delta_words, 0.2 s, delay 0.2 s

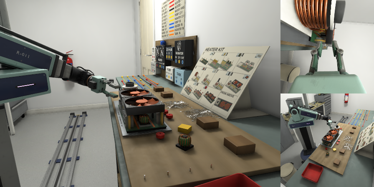R -120 186 818, 76 18 -62, 20 -98 -5, 31. Base. Camera 276, -1 24 97, 100 3 0

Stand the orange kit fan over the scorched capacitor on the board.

R right 25 down 3 near 14 tipnear 2 ccw 5 tipright 12 B500500500
